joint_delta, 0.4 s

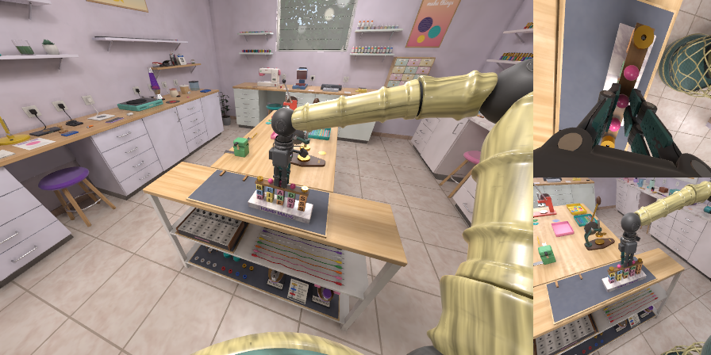R joints 132 43 51 113 -64 -74 -1, 667 -192 160, -1 0 -100, -83 55 1, 18. Torso joints 494. Base. Head -12 36. Camera 136 -19 579, 79 -17 -59, -21 -98 0

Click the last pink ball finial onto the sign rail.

R501500499502496503502518 B500500500
